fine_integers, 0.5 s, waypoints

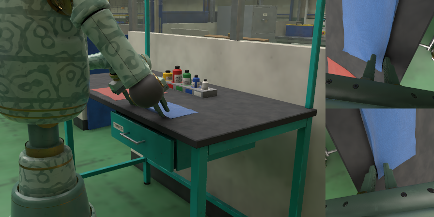R 412 -115 886, 51 0 -86, 86 -1 51, 18. L 411 99 885, 50 0 -87, -87 0 -50, 18. Base. Camera -322 -1149 1242, 56 79 -26, 82 -58 0
41156,-11508,88568,19260,19150,5250,1816,41100,9937,88507,-19261,19308,-5198,1813,0,0,0

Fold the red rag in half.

40457,-11510,89920,19326,19236,5111,2316,40415,9830,89968,-19267,19328,-5116,2313,3,-4,0
